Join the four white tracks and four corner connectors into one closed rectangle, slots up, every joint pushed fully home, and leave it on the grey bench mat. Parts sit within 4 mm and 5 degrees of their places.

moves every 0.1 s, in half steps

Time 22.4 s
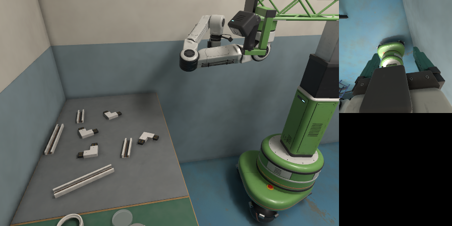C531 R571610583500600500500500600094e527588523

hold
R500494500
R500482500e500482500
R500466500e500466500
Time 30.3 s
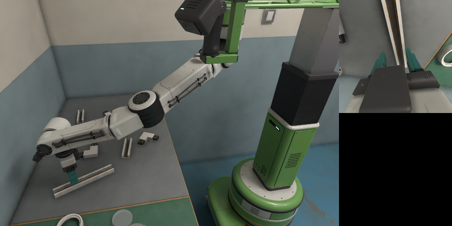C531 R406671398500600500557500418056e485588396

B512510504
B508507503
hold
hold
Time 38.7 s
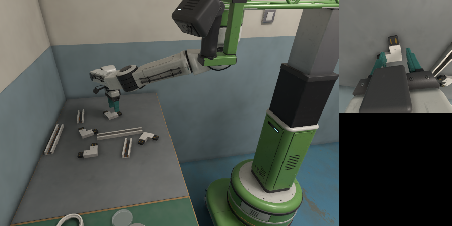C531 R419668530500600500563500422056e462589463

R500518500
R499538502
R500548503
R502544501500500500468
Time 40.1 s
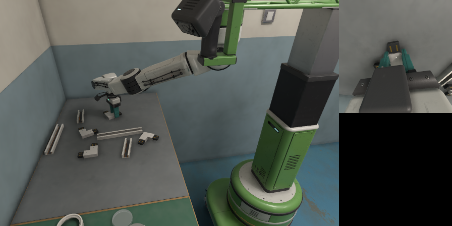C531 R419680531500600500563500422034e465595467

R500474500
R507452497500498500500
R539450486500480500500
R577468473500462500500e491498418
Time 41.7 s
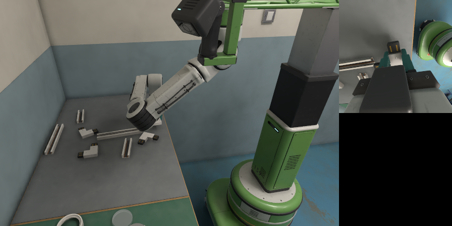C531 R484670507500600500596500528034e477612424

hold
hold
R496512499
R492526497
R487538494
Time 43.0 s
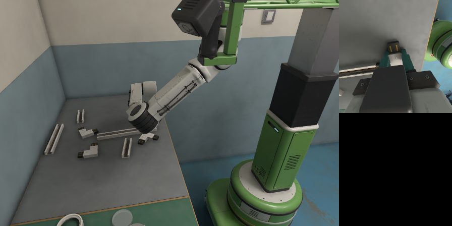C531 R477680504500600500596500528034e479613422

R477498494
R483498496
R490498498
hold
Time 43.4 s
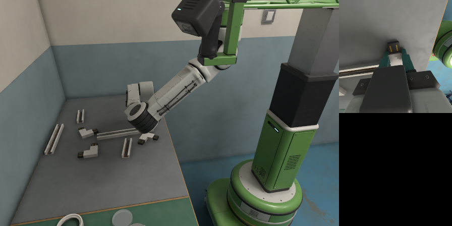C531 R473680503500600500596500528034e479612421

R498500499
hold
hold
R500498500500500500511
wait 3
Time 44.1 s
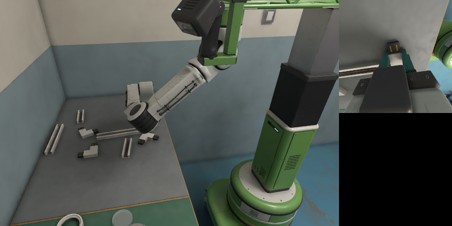C531 R473679503500600500596500529037e479612421

hold
hold
hold
hold
R502476501500500500511
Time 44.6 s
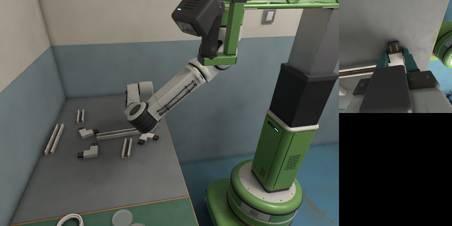C531 R473679503500600500596500528045e479612421

R499452494
R488444465500504500500e491466464
R473452430500508500500e501456432
R461472399500512500500e520454409
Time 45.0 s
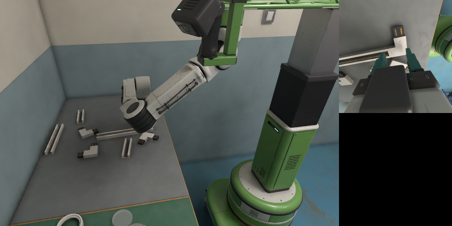C531 R469669493500600500597500525056e478606413

R453490382500514500500
R451498371500514500500
R451500371500516500500
R452500374498516499500
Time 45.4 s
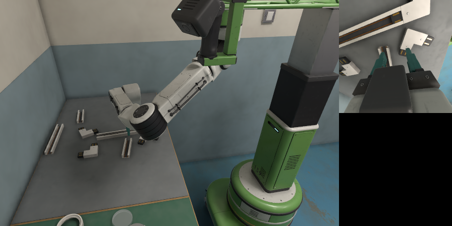C531 R459668466500600500599500513056e487597392

R453500379498514499500
R463500403500510500500e537466450
R477500435500508500500
R488498468
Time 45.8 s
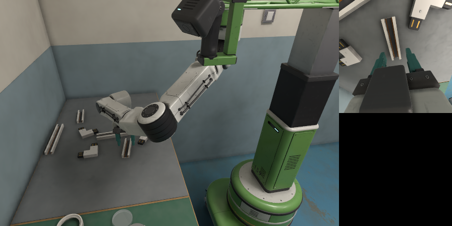C531 R452668449500600500600500506056e495590381

hold
hold
hold
hold
R499518502
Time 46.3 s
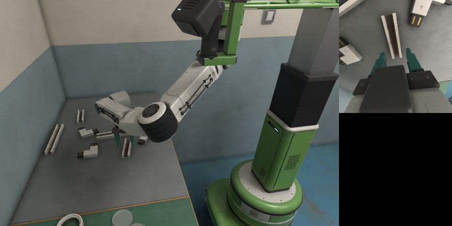C531 R451668448500600500600500506056e495590381

R498538503
R500548503
R502546501500500500467
R500534500
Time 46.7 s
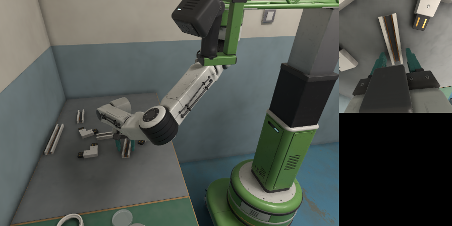C531 R451677448500600500600500506056e496595383

R500518500
R500506500
hold
hold
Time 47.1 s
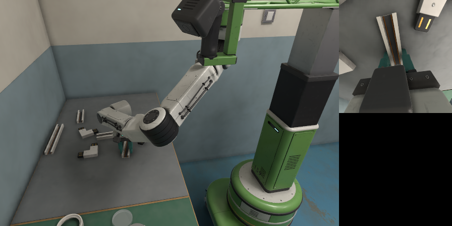C531 R451679448500600500600500506035e496596384

R500500500499500502490
R500500500499500502490
R500500500500500500490
hold
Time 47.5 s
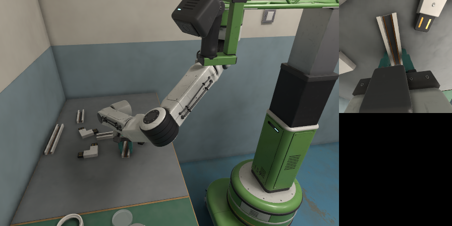C531 R451679448500600500600500506035e496596384

hold
hold
hold
R500476500
R503454507
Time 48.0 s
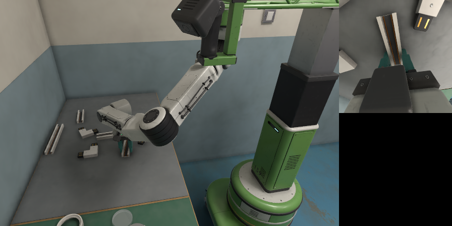C531 R451676448500600500600500506035e496595383

R509452543500496500500
R517466587500492500500e454502538
R524482619500490500500e440518565
R528492632500490500500e437530583
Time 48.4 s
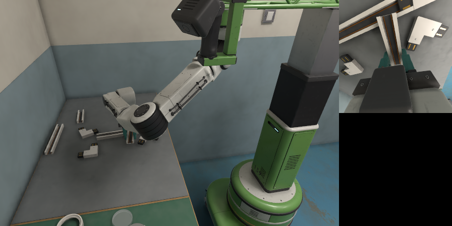C531 R455670467500600500599500512035e488595390

R529500637500490500500e441536595
R528500639502488501500e444534605
R529500637502488501500e449532611
R527500636500488500500e455528617
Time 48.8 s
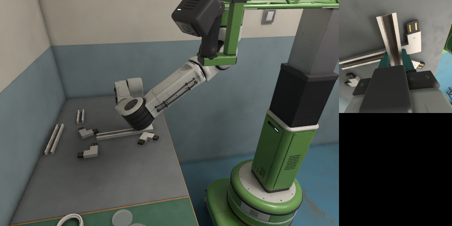C531 R461671496500600500598500520035e476602412

R527498636501488498500e463524623
R526498630502490501500e472518620
R521500603502492501500e482512595
R515500569502494501500
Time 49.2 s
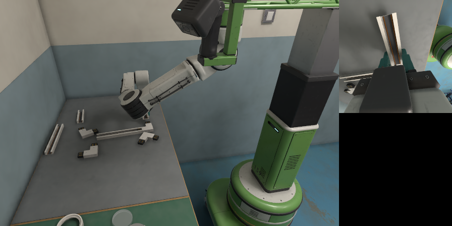C531 R466671521500600499596500527035e470606437

R508498535
hold
R499498502
hold
R500500500
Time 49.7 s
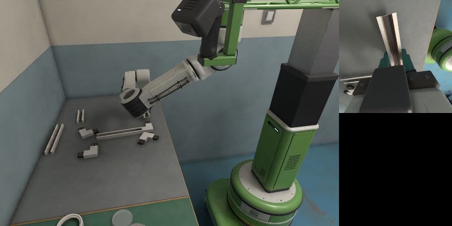C531 R467671524500600500596500528035e470607441

R500510500
R500522500498500499500
R500536500
R501542498
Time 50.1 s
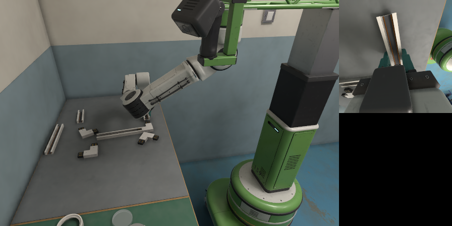C531 R467676524500600499596500528035e471609442

R502532494
R501516491
R504504488
R507500483
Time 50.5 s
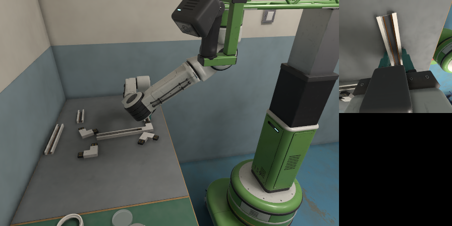C531 R467679522500600500596500528035e472611440

R507500480
R506500477
R507500476
R508498479
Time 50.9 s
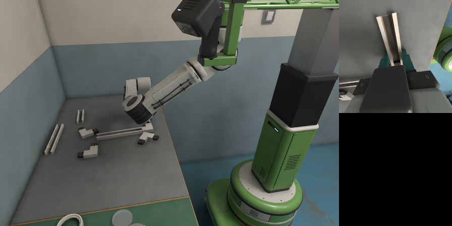C531 R469679517500600500596500528035e474611435

R506498485
R502498490
hold
hold
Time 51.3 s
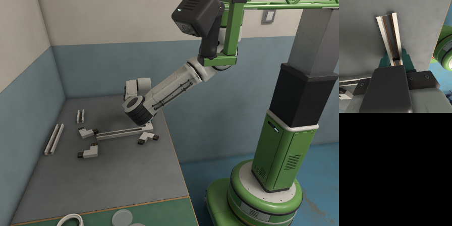C531 R469679515500600500596500528035e474611433

R500500500
Re496494502
hold
hold
R501500498500498500511
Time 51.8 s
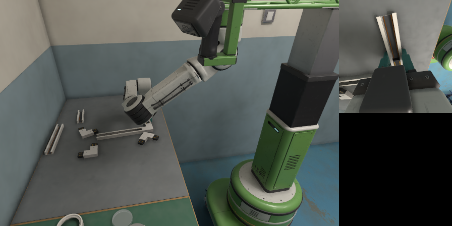C531 R469679515500600500596500528035e474611433

hold
hold
hold
hold
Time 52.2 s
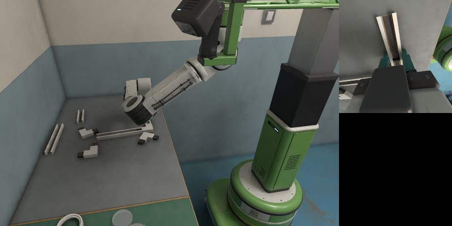C531 R469679515500600500596500529040e474611433

hold
hold
hold
R500474500500502500511
R499452494500504500500
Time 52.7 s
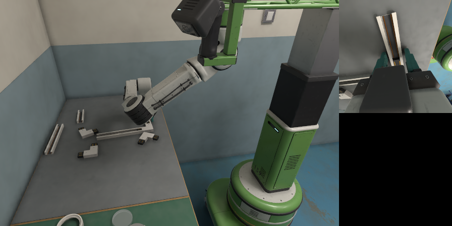C531 R469678515500600500596500528054e473610433

R499444463500514500500
R500452427500528500500
R499472392500540500500e510456398
R499490375500548500500
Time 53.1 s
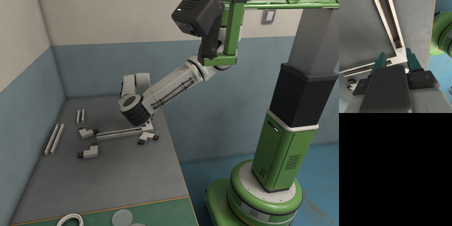C531 R469668501500600500599500510057e473603419

R501500366500552500500
R502500372500550500500
R501500401498540499500
R501500432498526499500
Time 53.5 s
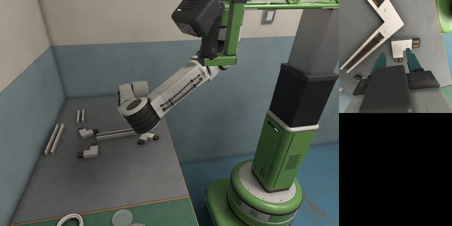C531 R469668476499600500597501476057e482593395

R501500467498514499500
hold
R500498500500500500500
hold
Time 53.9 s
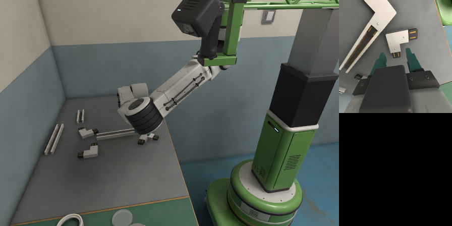C531 R469668471500600500595500470057e484591392

hold
R497518500
R496538499
R497548500e503518509
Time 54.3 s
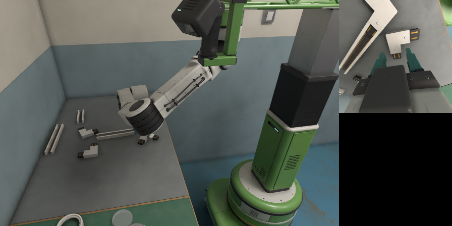C531 R468672471500600500595500470057e485593392

R500546500500500500467
R500532500
R502518501
hold
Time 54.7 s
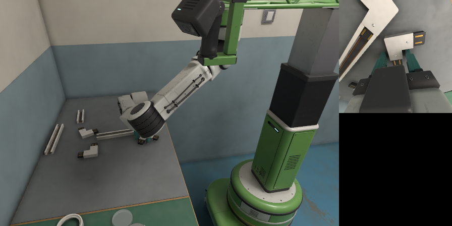C531 R468679471500600500595500470049e485596394

R500502500
hold
R500500500500500500490
R500500500500500500490
R500500500500500500490
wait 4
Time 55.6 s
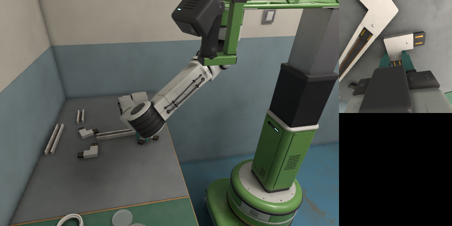C531 R468679471500600500595500470034e485596394

R500476500
R498454506500502500500
R490452542500514500500
R481466587500528500500
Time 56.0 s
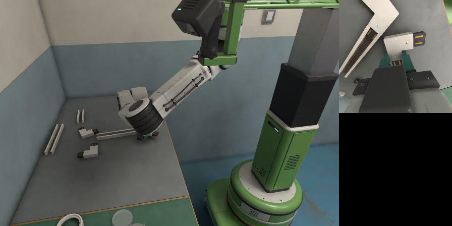C531 R468673474500600500594500466034e482594396

R472482617500538500500
R470494630500544500500e427498622
R468500634500546500500e436496631
R467500635502546501500e449494633
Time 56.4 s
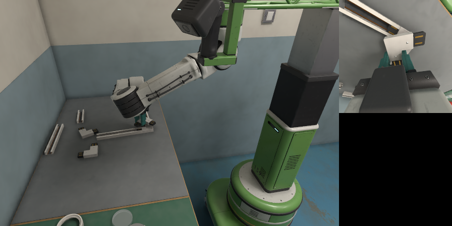C531 R462671501500600499580499439034e467593421

R469498635502544501500e462494632
R468498636502544501500e474494635
R467500635502546501500e485492636
R467500635502546501500e496488639
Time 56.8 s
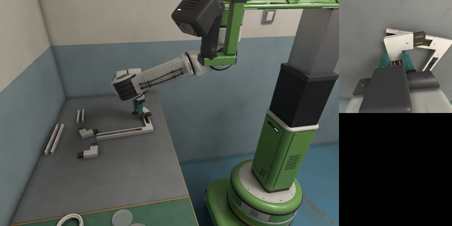C531 R455671530501600499555499417034e462592450

R466498632502544501500e506488638
R467498628502542501500e518490635
R475498602502534501500e524492609
R484500569502524501500e522494574
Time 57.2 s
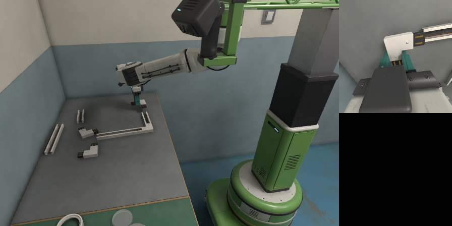C531 R450670556501600499528499404034e465590478

R489500534502512501500
R493500510502504501500
hold
hold
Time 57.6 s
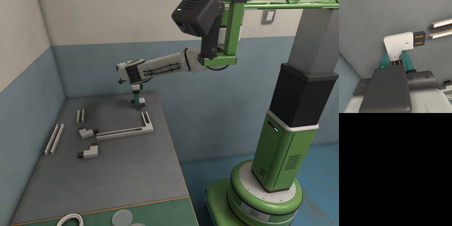C531 R448670560500600500523500403034e467589483

hold
hold
R504512491
R507526480
R509538472
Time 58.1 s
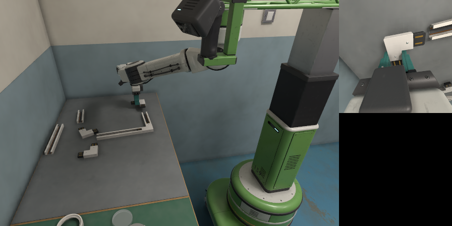C531 R449673558500600500523500403034e467591481

R509540470
R507530476
R507514483
R505504486
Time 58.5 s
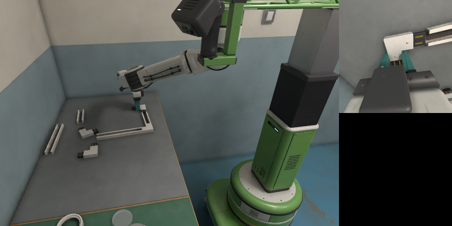C531 R450679553500600500523500403034e467595476

R506502485
R507502483
R507502483
R506502487
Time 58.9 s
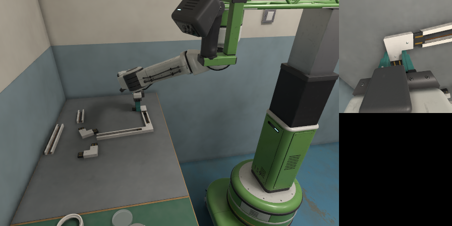C531 R451679550500600500523500403034e466595473

R505500489
hold
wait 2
R500500500500500500511
hold
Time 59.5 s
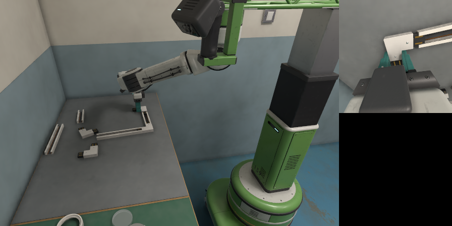C531 R452679549500600500523500403034e465595471

hold
hold
hold
hold
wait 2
